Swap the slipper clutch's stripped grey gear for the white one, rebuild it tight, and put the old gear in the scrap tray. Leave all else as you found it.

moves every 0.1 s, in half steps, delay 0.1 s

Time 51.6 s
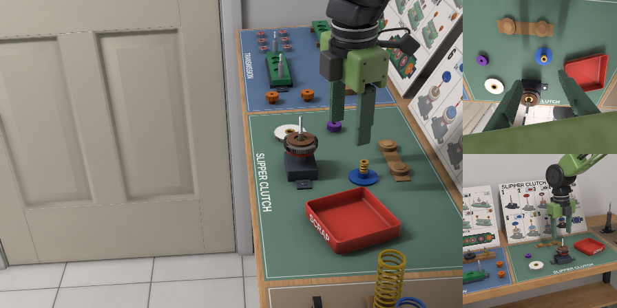C532 R536613442500600500535500406067e450493389

R430484521500496500500
R447506517500496500500
R474532507
R490548502
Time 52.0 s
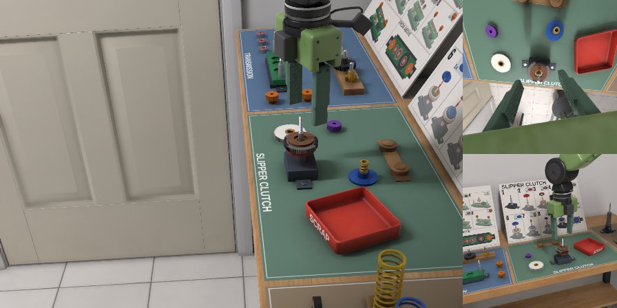C532 R521609446500600500538500408067e440484391

R500554500499500502500
R500546500
R500532500
R500520500
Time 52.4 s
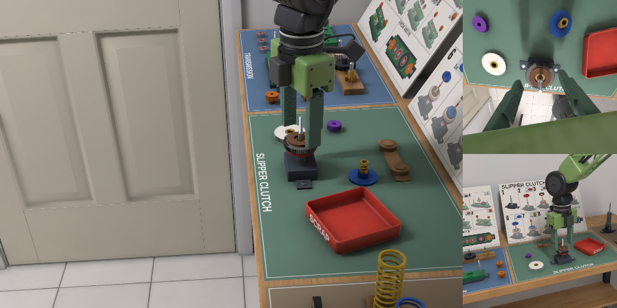C532 R520619447500600500539500408067e443488393

R500514500
R500510500
hold
hold
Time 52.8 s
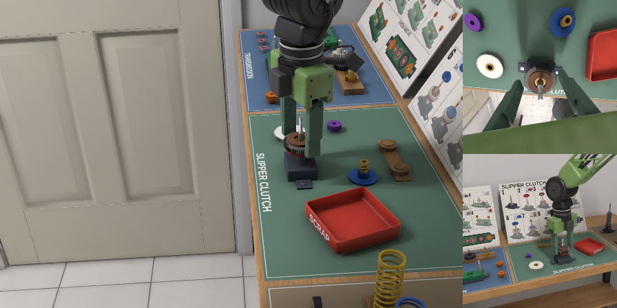C532 R520623447500600500539500408067e444490394

hold
R500500500500500500477
hold
hold
hold
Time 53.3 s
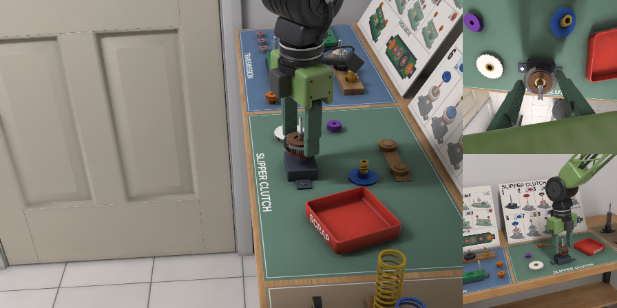C532 R520623447500600500539500408056e444490394

hold
hold
hold
hold
R500476500
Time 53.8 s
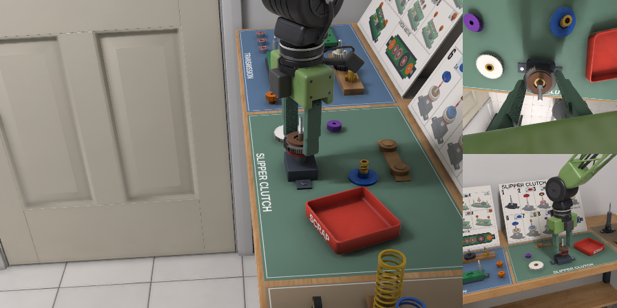C532 R520623447500600500539500408055e444490394

R500452500
R500432500
R503428504
R517436515
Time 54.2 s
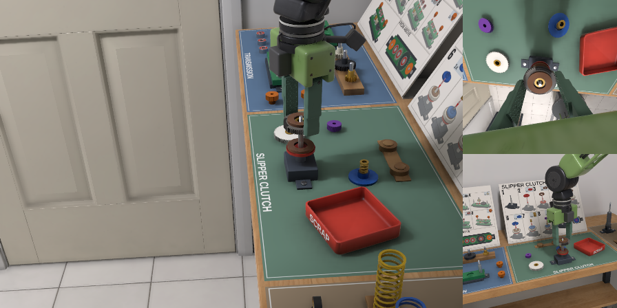C532 R520612447500600500539500408055e441486392

R535458528
R552506543
R559548548
R553582546
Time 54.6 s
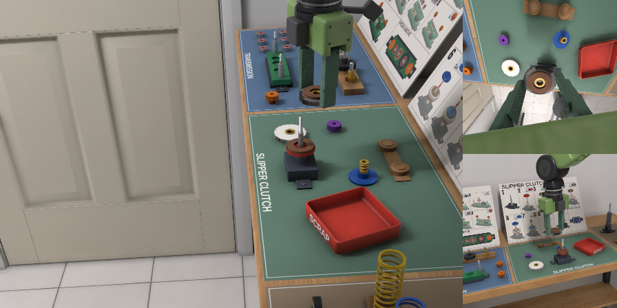C532 R530609455499600500539500408055e446494396

R540592533
R523592520
R511586510
R504562502
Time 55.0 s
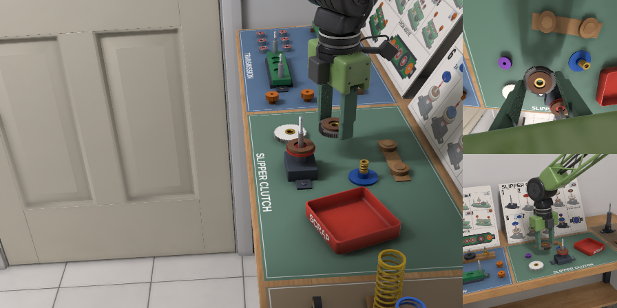C532 R536629461499600500539500408055e454508403

R502540501
R500522500
R500512500
hold
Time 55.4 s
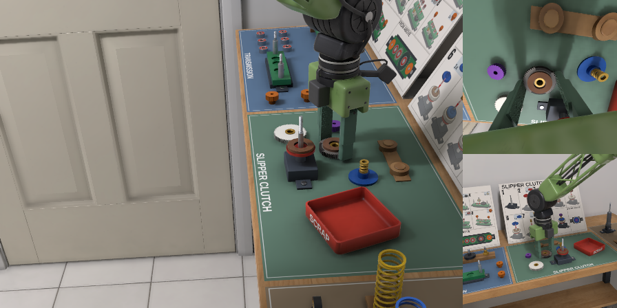C532 R536635461500600500539500408055e456511404

R500502500
hold
hold
R500502500500500500511
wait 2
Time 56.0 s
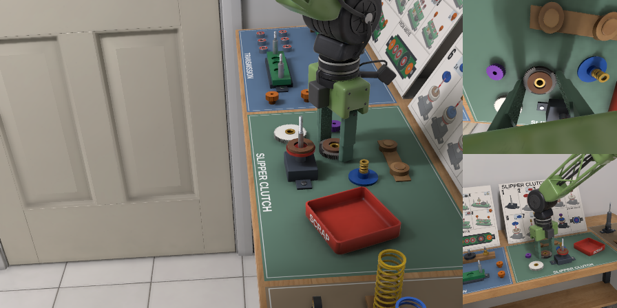C532 R536635461500600500539500408067e456511404

hold
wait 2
R500482500
R497466501
R483458512
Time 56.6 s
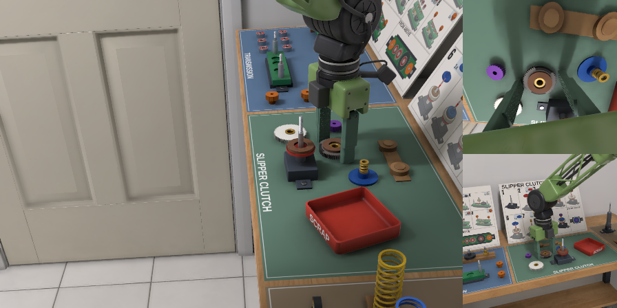C532 R536633461500600500539500408067e455509403

R466462528
R447466545
R434474553
R439492548
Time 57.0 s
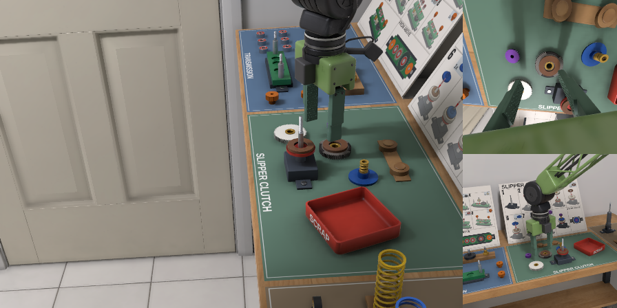C532 R529626466500600500539500408067e450505405

R454510535
R473520523
R486518511
R496516505
